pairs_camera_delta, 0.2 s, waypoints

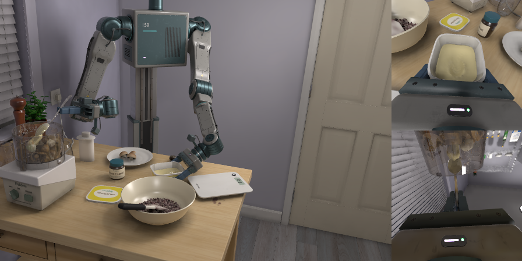R -470 -70 1283, -61 9 -79, 78 23 -58, 9. L -99 173 1427, -81 57 -15, -39 -33 86, 98. Camera 691, 5 -94 -34

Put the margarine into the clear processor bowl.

R: position x=+6 y=-8 z=+7 rotation rx=-0.1 ry=+0.0 rz=+0.0 grip=-9 | L: position x=+0 y=-1 z=-1 rotation rx=+0.2 ry=-0.5 rz=-0.2 grip=-3
